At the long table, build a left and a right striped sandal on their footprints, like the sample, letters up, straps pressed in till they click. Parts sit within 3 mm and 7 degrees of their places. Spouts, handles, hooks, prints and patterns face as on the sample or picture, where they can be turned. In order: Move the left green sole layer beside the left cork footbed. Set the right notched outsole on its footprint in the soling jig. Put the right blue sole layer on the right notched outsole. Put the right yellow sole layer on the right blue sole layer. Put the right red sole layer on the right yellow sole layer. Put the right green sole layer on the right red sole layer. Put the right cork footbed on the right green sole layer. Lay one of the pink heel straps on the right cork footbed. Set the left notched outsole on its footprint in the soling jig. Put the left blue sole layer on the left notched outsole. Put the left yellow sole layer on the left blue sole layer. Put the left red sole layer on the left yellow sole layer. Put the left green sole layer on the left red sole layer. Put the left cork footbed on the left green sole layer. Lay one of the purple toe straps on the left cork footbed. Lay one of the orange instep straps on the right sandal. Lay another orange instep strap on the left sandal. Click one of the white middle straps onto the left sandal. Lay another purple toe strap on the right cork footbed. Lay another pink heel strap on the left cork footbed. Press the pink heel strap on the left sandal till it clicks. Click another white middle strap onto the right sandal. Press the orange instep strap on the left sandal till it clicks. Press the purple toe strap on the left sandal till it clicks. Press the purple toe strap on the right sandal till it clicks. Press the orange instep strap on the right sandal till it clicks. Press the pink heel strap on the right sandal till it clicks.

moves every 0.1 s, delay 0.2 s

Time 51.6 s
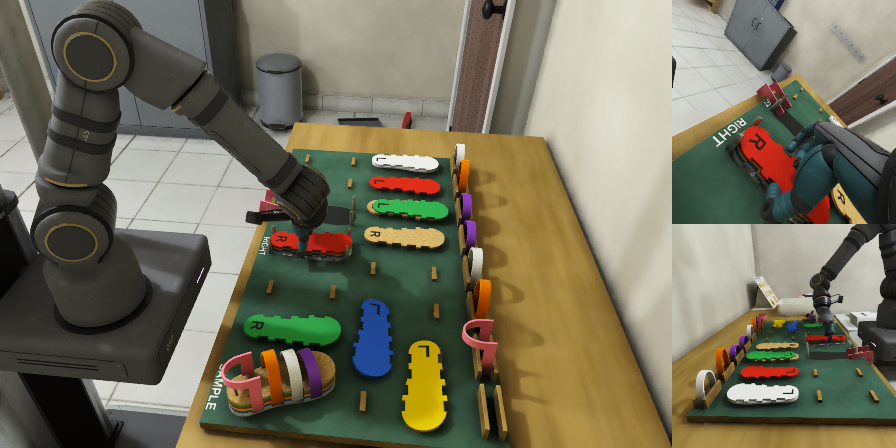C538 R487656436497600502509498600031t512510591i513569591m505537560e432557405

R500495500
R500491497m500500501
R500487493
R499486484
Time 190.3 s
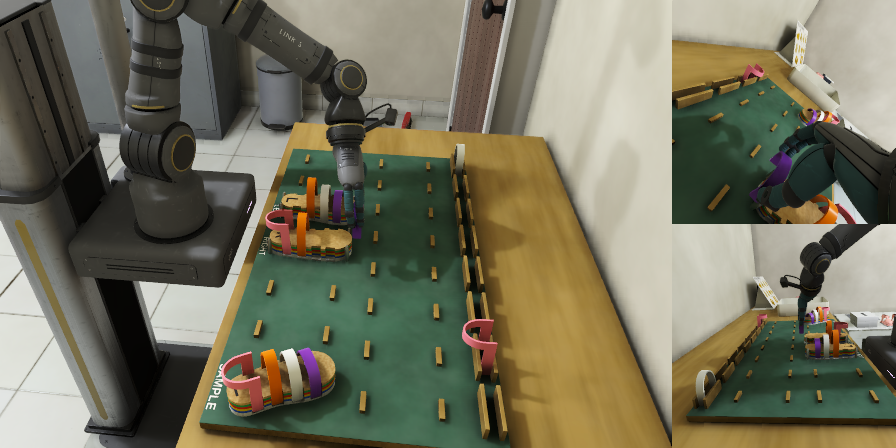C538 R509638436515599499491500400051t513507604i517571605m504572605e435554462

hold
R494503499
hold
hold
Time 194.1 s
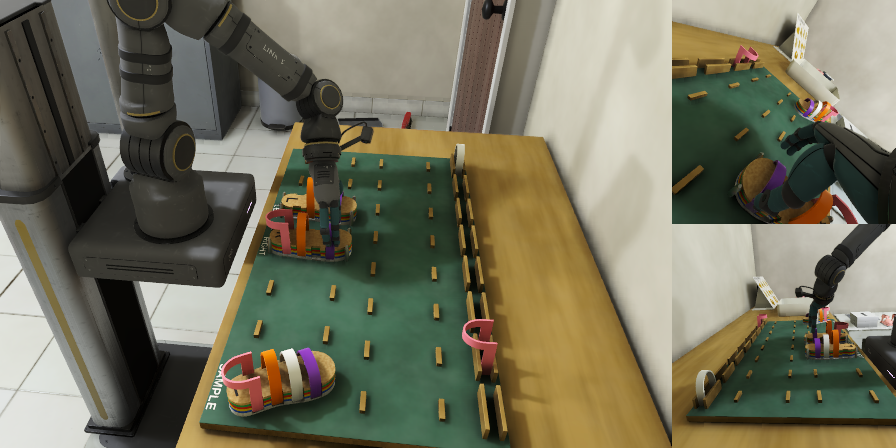C538 R502644433514599498493499400063t513501604i518577605m504577605e431553452

R550491446499500498500
R552493443
R552495441500500498500
R552496441
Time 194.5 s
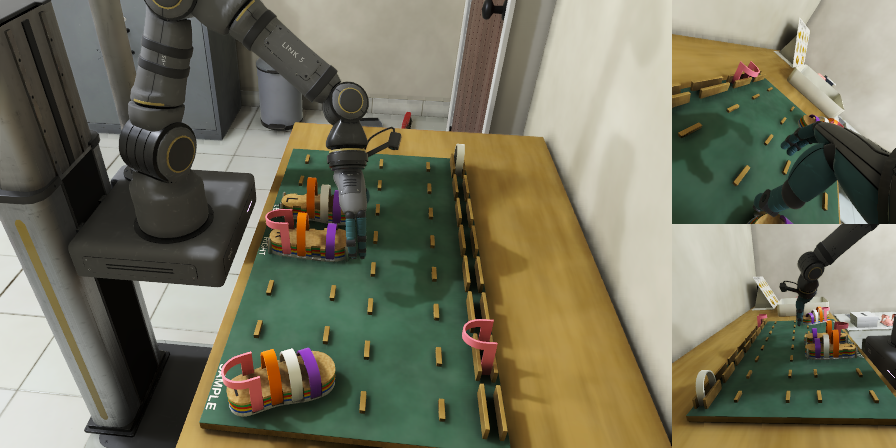C538 R514640420514599498492499400063t513501604i518577605m504577605e441556468

R552496441
R552495441500500498500
R552495442
R551495442
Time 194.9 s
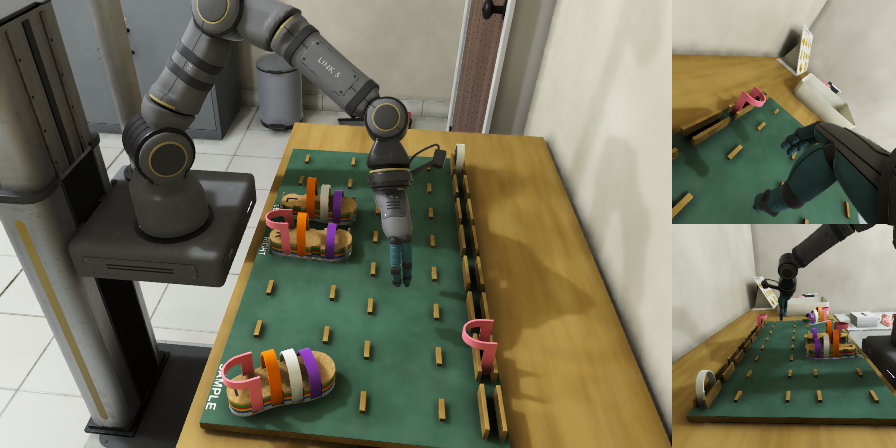C538 R532638400515599498492499400063t513501604i518577605m504577605e463567465

R548496446500501498500
R542497452
R532499464501501498500
R522501475
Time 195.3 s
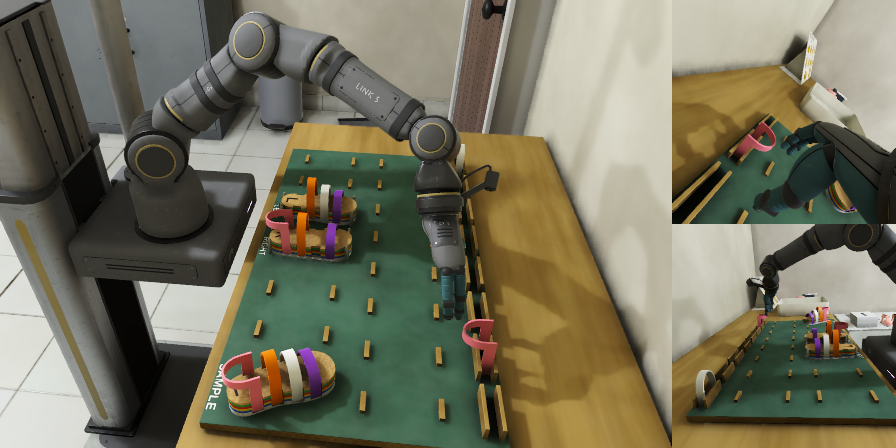C538 R546637385515599497492499400063t513501604i518577605m504577605e474576455

R513501485
hold
hold
hold
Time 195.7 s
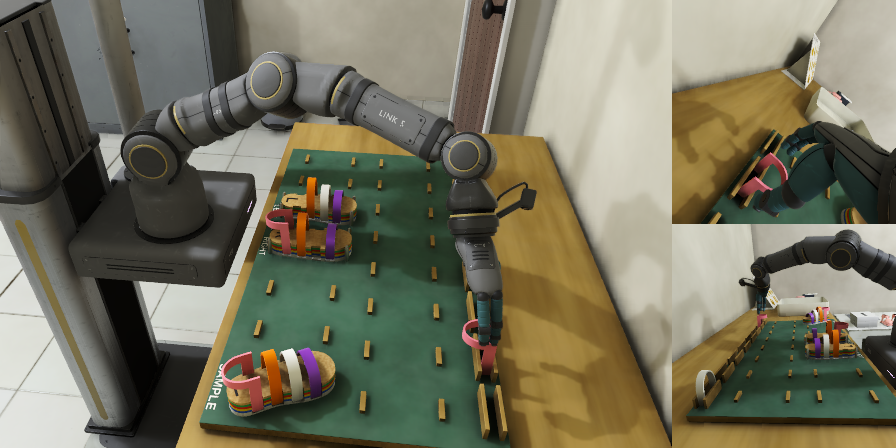C538 R554637375517599498491500400063t513501604i518577605m504577605e480586445

hold
hold
R500503500500499499500t500505500i500495500m500495500
R500506500t500510501m500497500
R500511500t500502500i500499500m500498500
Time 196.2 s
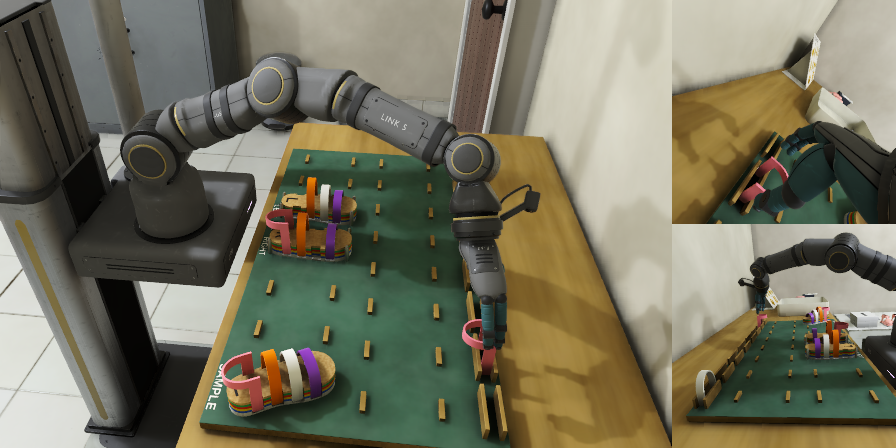C538 R555637375517598498491500400062t513502604i517576605m504577605e480587444

R500515500t500506500i500496500m500498500
R500514500t501515498i500489499m500494499
R500511500t500503500i500497500m500498500
Rt500494500i500503500
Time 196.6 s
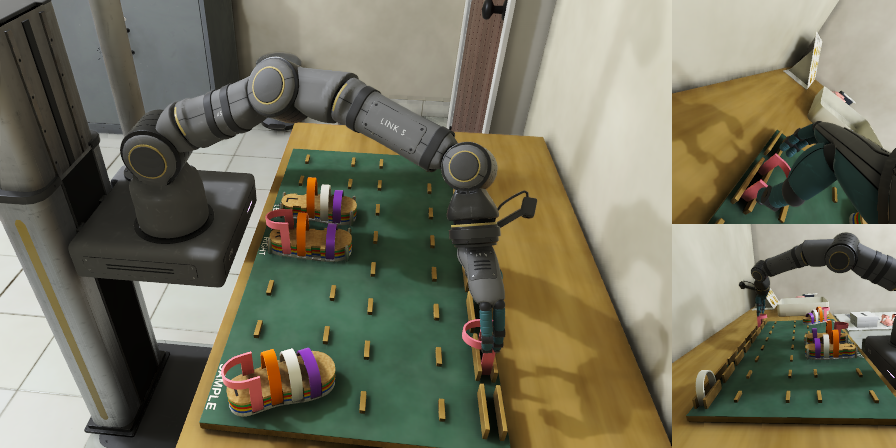C538 R555641375518598498492500400047t513511605i517570605m504572605e480587444

R499504499t499490500i500506500m500502500
Rt499494500i500503500
Rt500498500
hold
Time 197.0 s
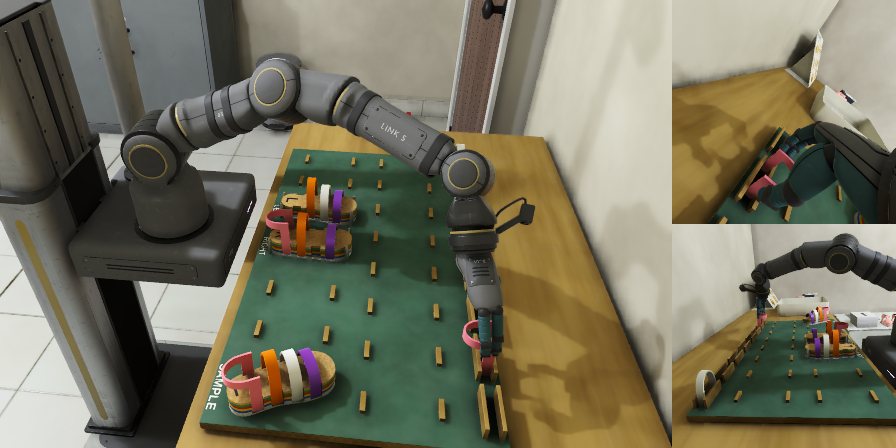C538 R555643375518598498492500400053t513507605i518573605m504572605e481588444

hold
Rt500505500i500495500m500495500
hold
Ri500495500m500495500
Rt500504500i500496500m500496500
Ri500498500m500499500
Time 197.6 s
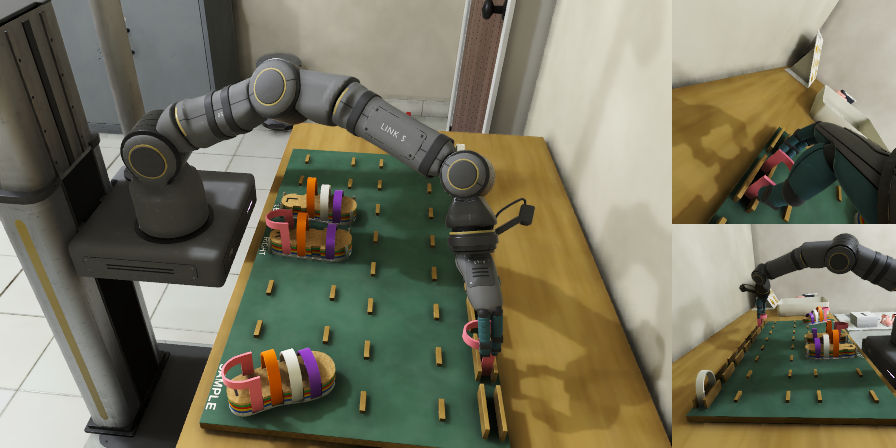C538 R555643375518598498492500400046t513510605i517568605m504568605e481588444

Rt500501500i500498500m500499500
Rt500501500
Rt500503500i500498500
R500498500i500498500m500499500
R500494500m500498500
R500486500t500503500i500497500
R500476500
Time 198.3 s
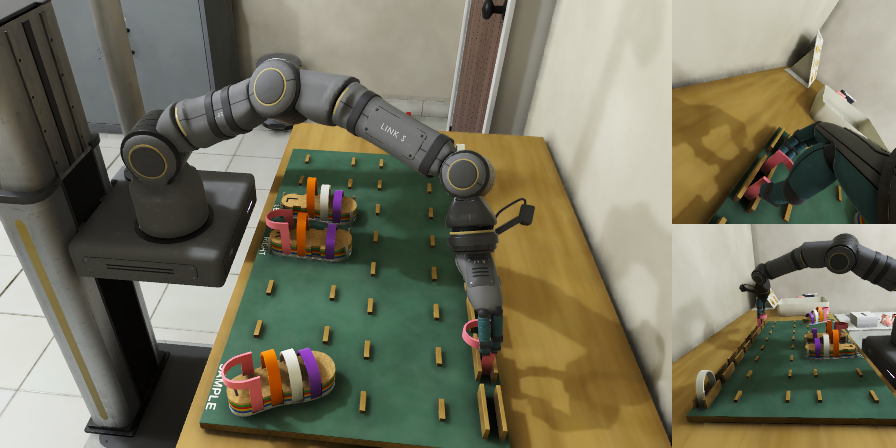C538 R555643375518598498492500400042t513512605i517566605m504566605e481588444

R498464501t500504500
R496452504
R490445512
R482442522
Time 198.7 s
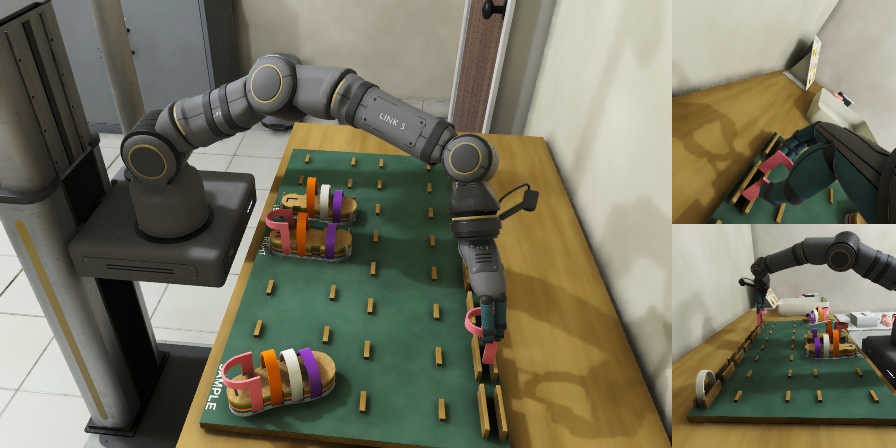C538 R555635375518598498492500400041t513512605i518565605m504566605e480586444

R473450534
R463464545
R457479553500501501500
R453491557t500503500i500498500
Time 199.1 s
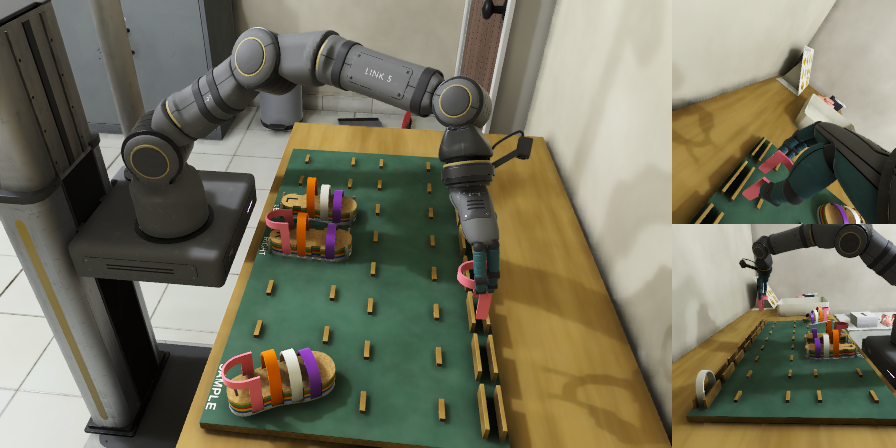C538 R549618382518598498492500400041t513512605i518565605m504566605e474577448

R451498559
R450501559
R450502559501500502500
R450503559
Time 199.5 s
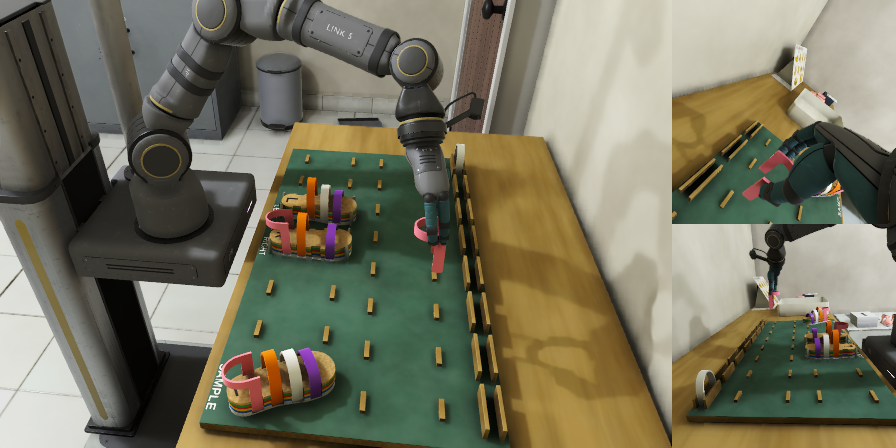C538 R535614399518598497491499400041t513512605i518565606m504566605e459563460

R451503559
R451502559501500502500
R452502559500500502500
R452500559500500502500
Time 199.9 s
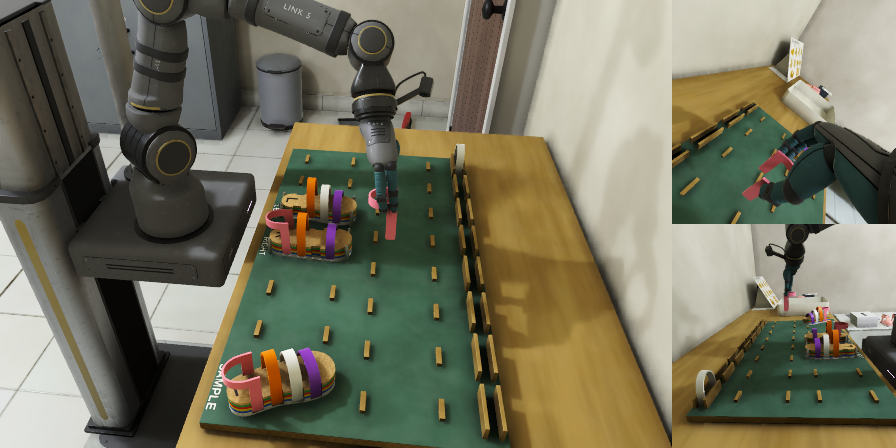C538 R520615418517598498491500400041t513512605i518565606m504566605e438554459

R452499559
R451499559
R451500559500500501500
R451501558
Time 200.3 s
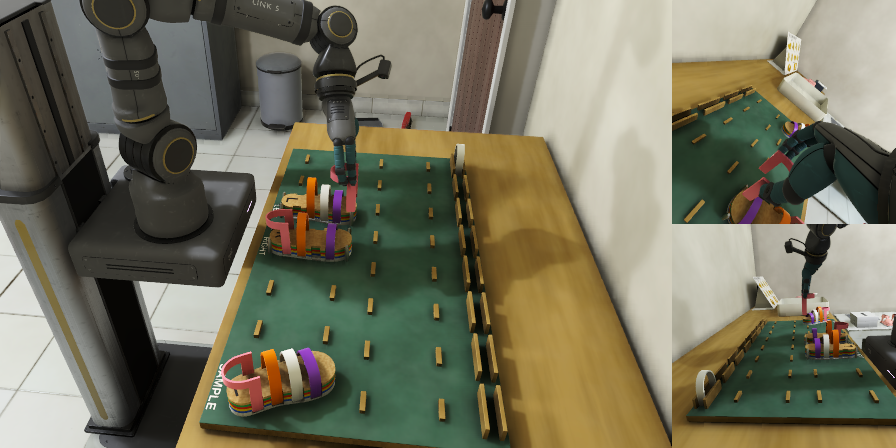C538 R505615436516599499491500400041t513512605i518565606m504566605e424553445

R453509556500500502500
R457522552
R465535543
R475545531e510497513
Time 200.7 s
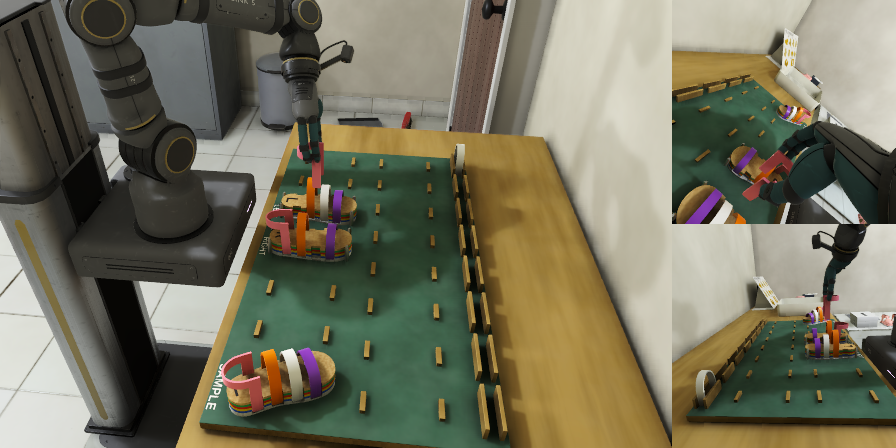C538 R490617454515599498492500400041t513512605i518565606m504566605e419554439

R484544518e511497514
R492537509
R496525503
Rt501503499
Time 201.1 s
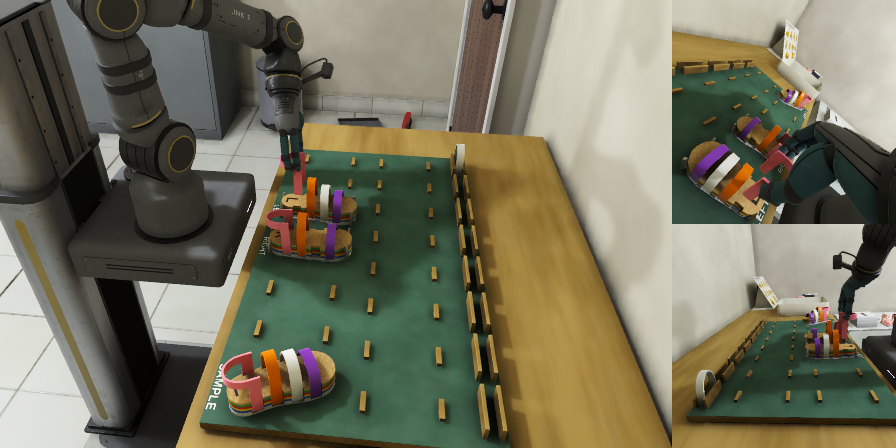C538 R482631464514599498492499400041t513512605i518565606m504566605e422553443

hold
hold
hold
Rt500504500
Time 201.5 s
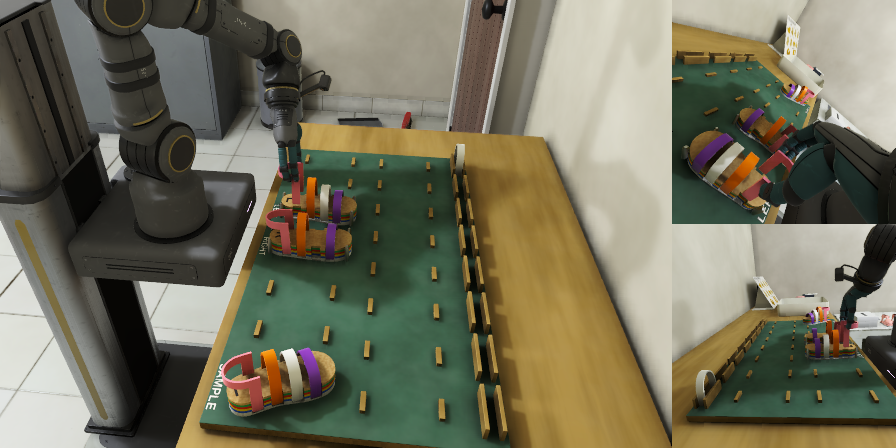C538 R482634464514599498491500400041t513512604i518565606m504566605e422553445

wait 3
R501500500
Rt500503500
hold
hold
R501502499
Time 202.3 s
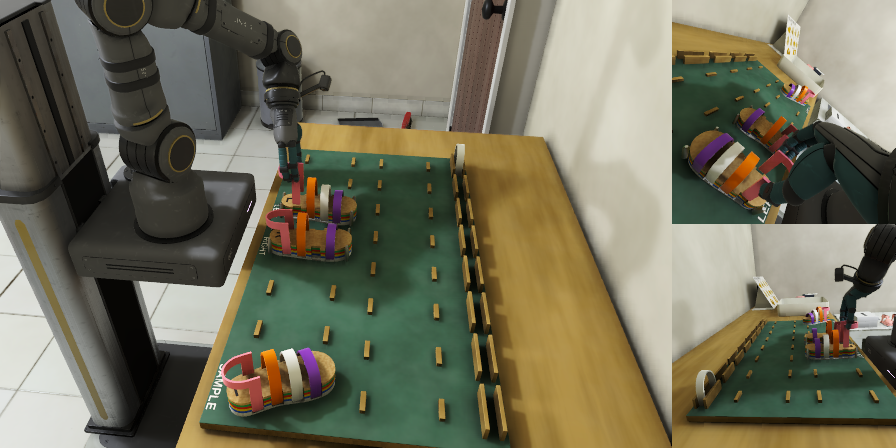C538 R482634464514599498491500400041t513512605i518565606m504566605e423553445

R501503499499500499500
R501507499
R500510499
R500515499
R500518499
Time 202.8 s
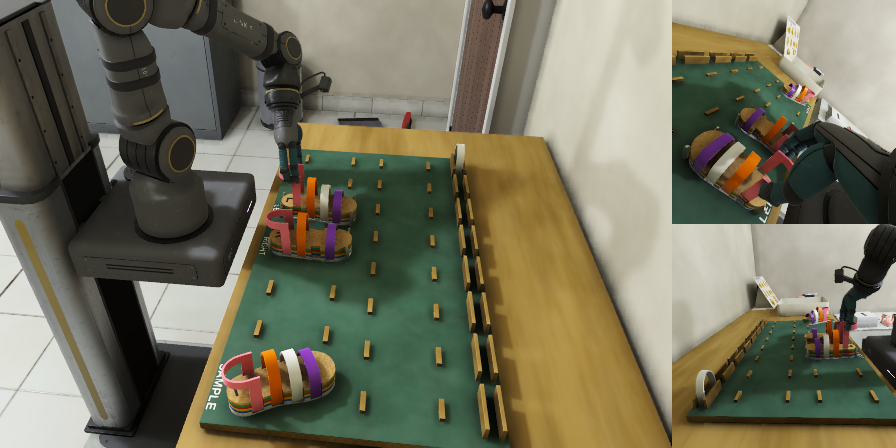C538 R482635464515599498491499400041t513512605i518565606m504566605e423553445

R501516499
R501512500
R500507499
R500504499
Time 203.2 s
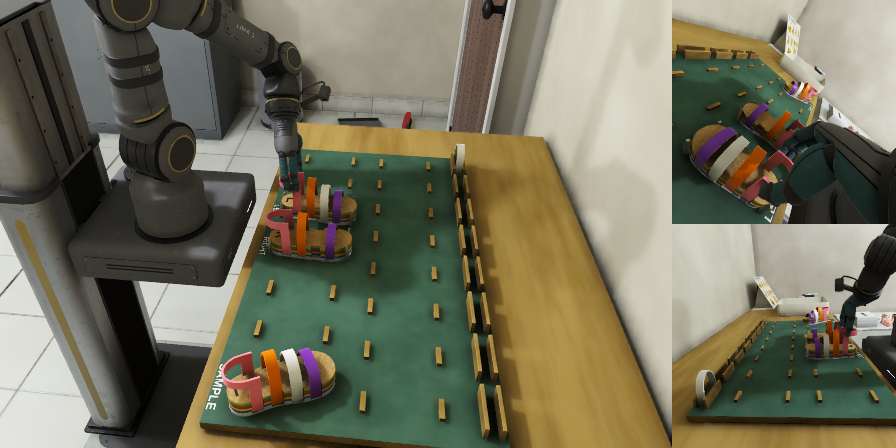C538 R482640464515599497491499400041t513512605i518565606m504566605e424553448

hold
hold
hold
Rt500502500i500499500
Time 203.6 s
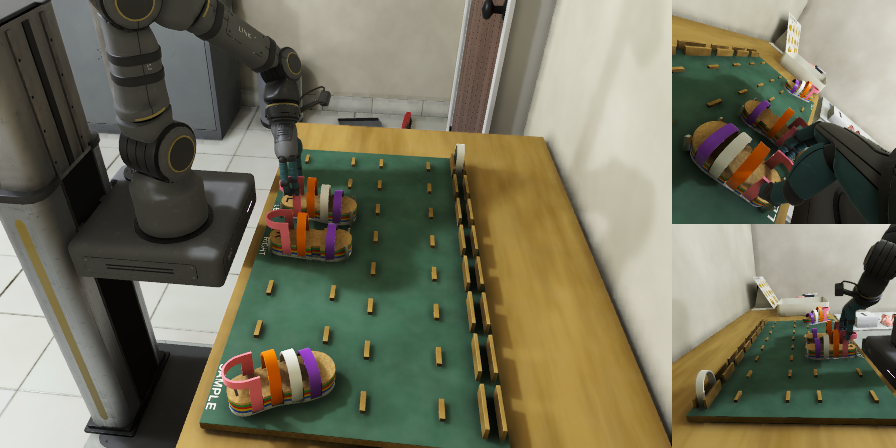C538 R482642464515599498491499400041t513512605i518565606m504566605e425553449

Rt499500500i500500501m500499500
Rt500499500i500501500m500501500
Rt500498500i500502500m500502500
Rt500497500i500503499m500503500
Rt500497500i500503500m500504500
Rt500496500i500506500m500505500
Ri500504500
hold
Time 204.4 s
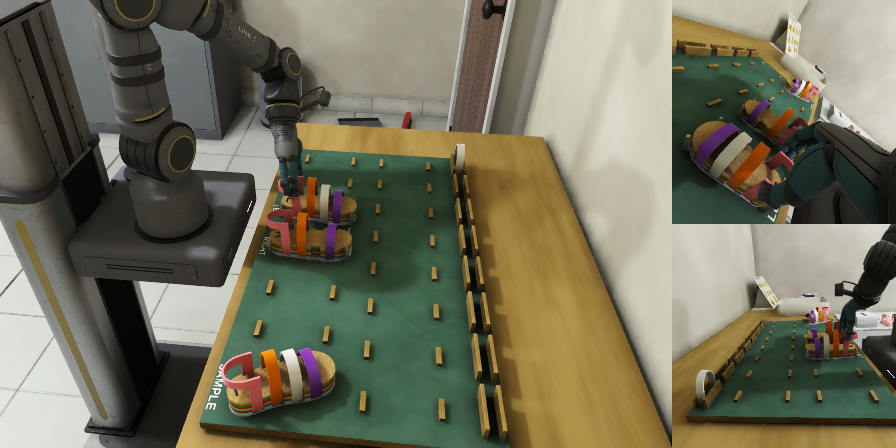C538 R482642464515599498491499400047t513509605i518569606m504568605e425553449

hold
R501498500
R501496500
R501492500
R500486499
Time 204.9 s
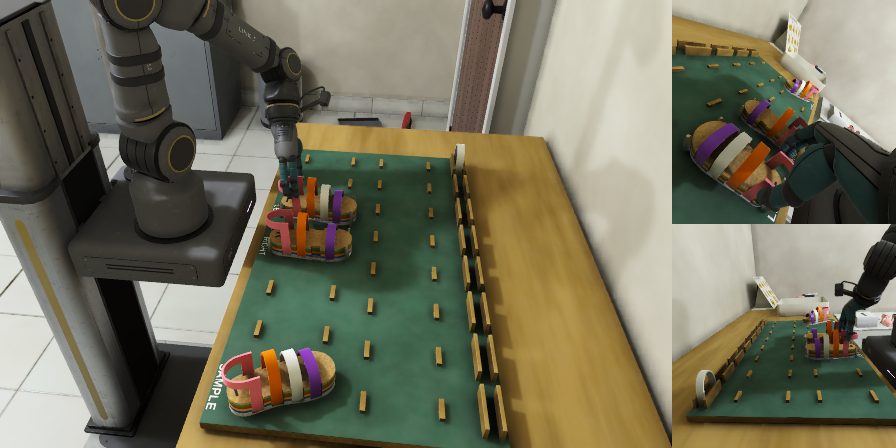C538 R482642464515599498491499400054t513506605i518572606m504572605e425553449

R500483499
R500482499
R501486499
R501491499
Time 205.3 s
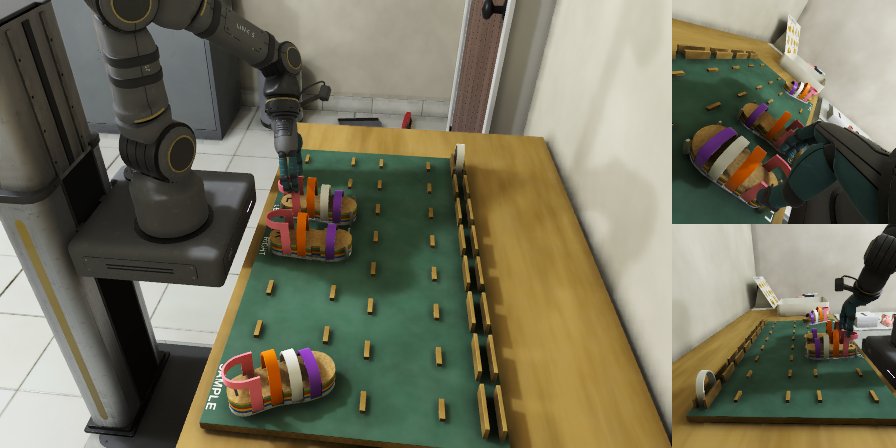C538 R482638464515599498491499400054t513506605i518573606m504572605e423553447

hold
hold
hold
hold
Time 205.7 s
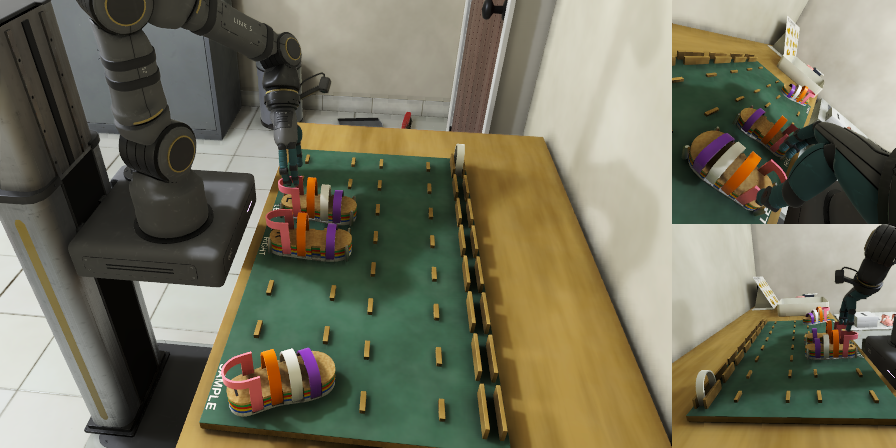C538 R482635464515599498491499400054t513506605i518573606m504572605e423553445

R501500500500500501500t500505500i500496500m500494500
R501500500500500503500t500511500i500490500m500489500
R501501500501501505500t500503500i500499500m500499500
R501502501501501507500t501515498i500491499m500496499
R501504501501501507500t500502500i500496500m500497500
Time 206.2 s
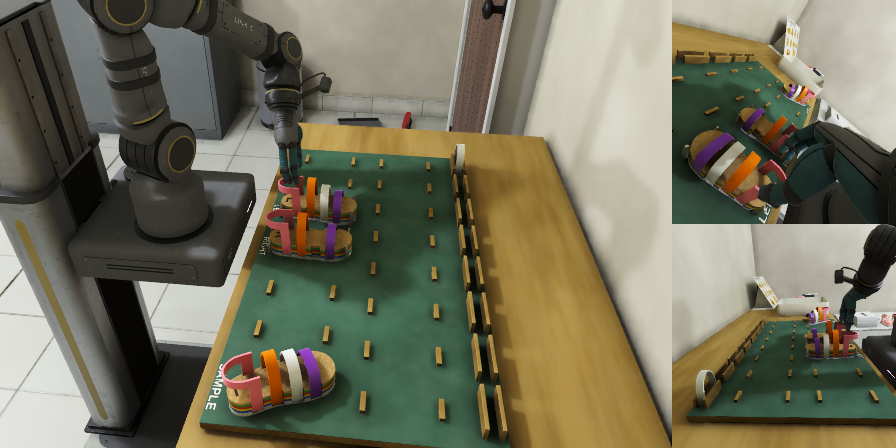C538 R482635464514599498492499400041t513512605i518567606m504565605e423553446

R501506501501500507500t500503500i500495500
R501508500t500510498i500492499m500495499
R501508499t499500500i500499500m500499500
R500507499
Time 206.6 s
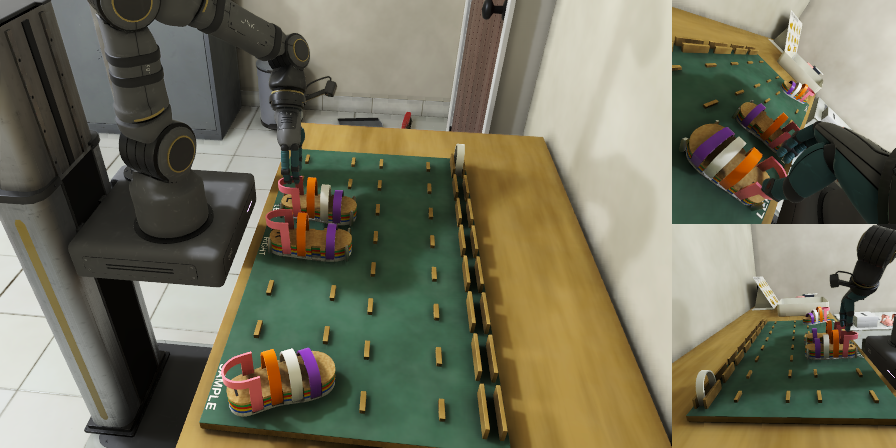C538 R482636465506600498491499400032t513517604i518562606m504562605e424553449

R500506499
R500505500
R501504499t500499500
R502503499501500503500
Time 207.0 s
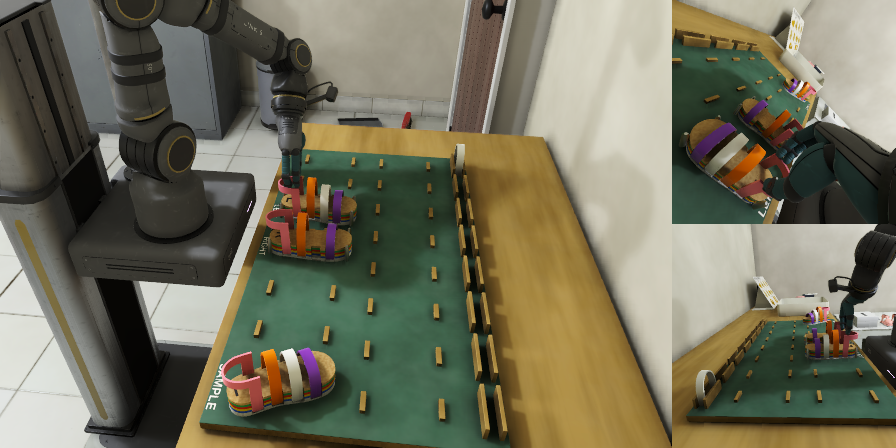C538 R482638465505600499491499400031t512518604i518561605m504562605e425553450

R504503499501500505500
hold
R503502499501500503500
R501502499
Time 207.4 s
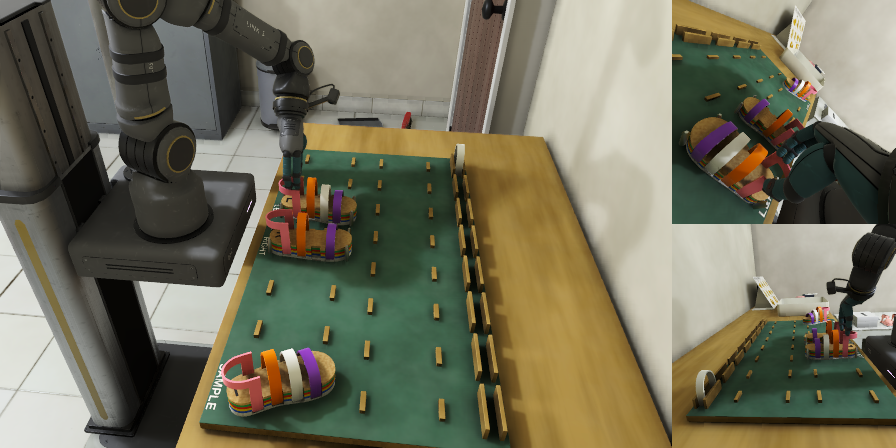C538 R482639464502600499491499400032t512518604i518562606m504562605e426552451

Rt501499500
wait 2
R500499500
R500497499i500498499
R501497497504500501500
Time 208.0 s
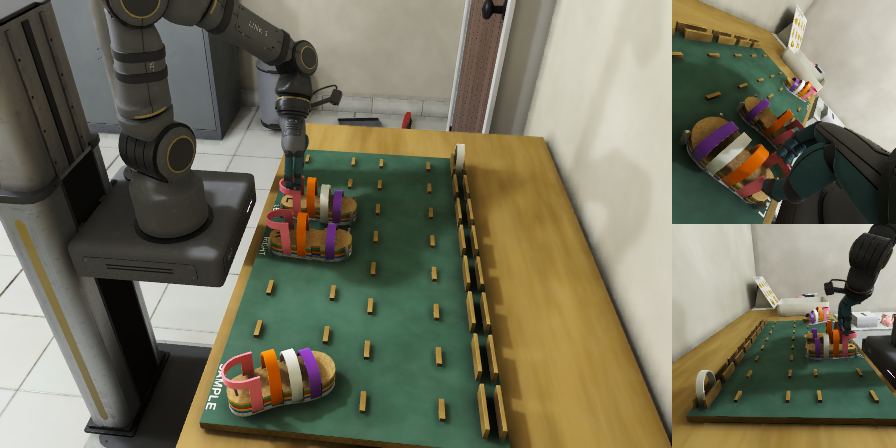C538 R483639464501600499491499400032t513517604i518562605m504562605e427553452

R501499494506501501500
R502501494506501501500t499500500i500501500
R501503496i500501501
R500503501499500500500
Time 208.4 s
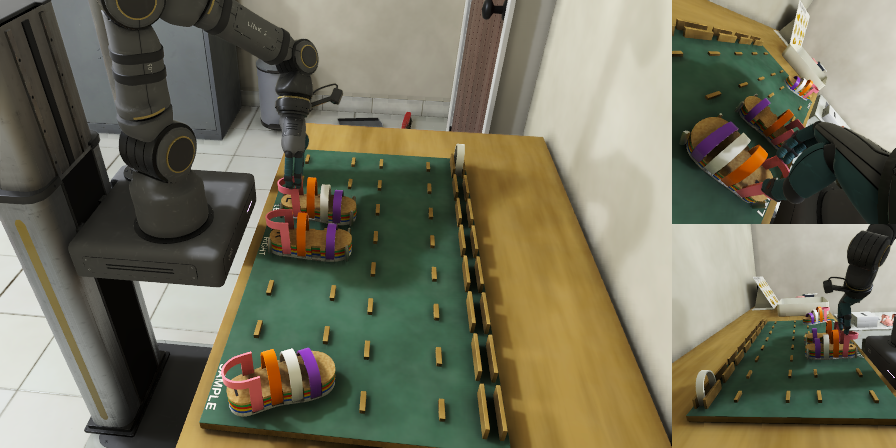C538 R483639464500600503491503400031t513517604i518560604m504562605e426553451

R499503504495499499500
hold
hold
Rm499500500
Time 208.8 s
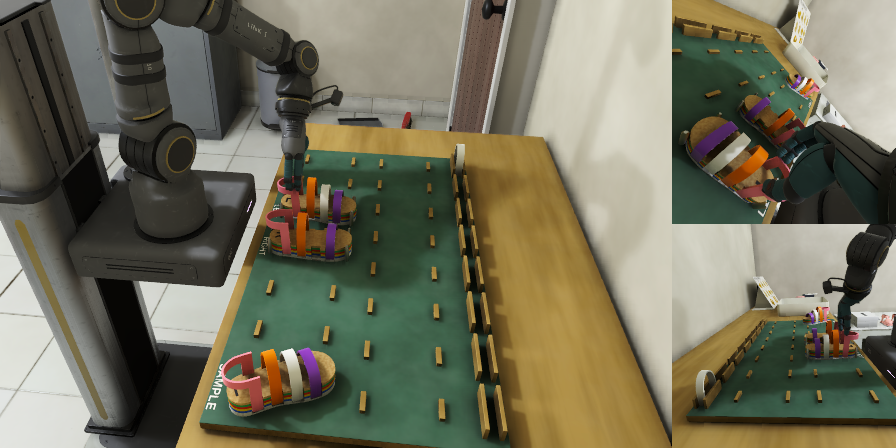C538 R482639464500600502491502400032t512517604i518562605m504562605e426553451

R501501500499500500500
hold
Rt501500501
R500501500i500498500m500498501
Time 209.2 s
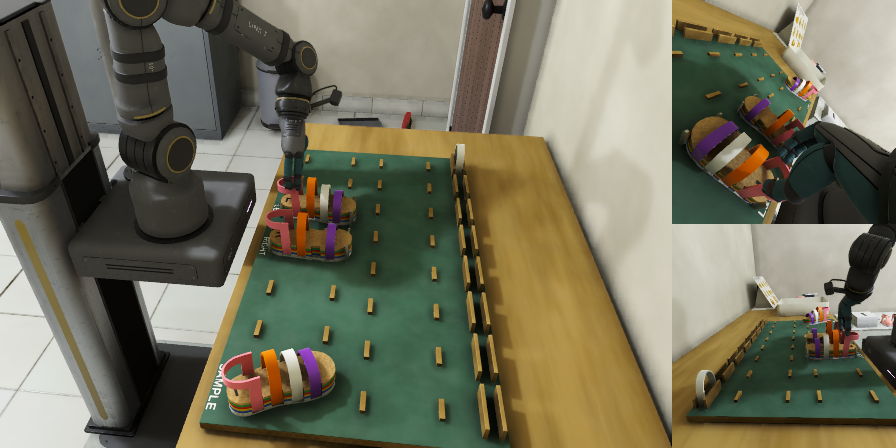C538 R482639464501600500491500400032t512517604i518562605m503562605e426552452

R500498500t501507499i500495499m500498500
R500495500t501509498i500494499m500497499
R498496501499500496500t501510498i500494499
R495497502498500492500t500507498
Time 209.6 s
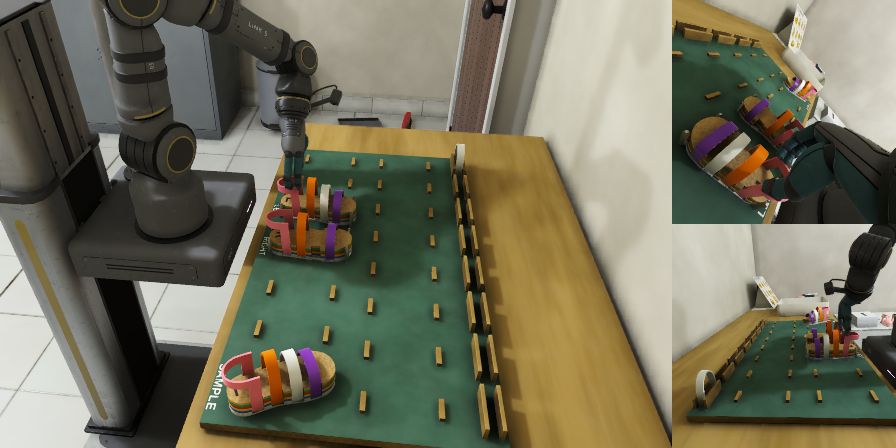C538 R482639464501600500491500400030t513518605i518560605m503562606e427553452

R495499502498500492500t499495501i500503501m500501501
hold
hold
hold
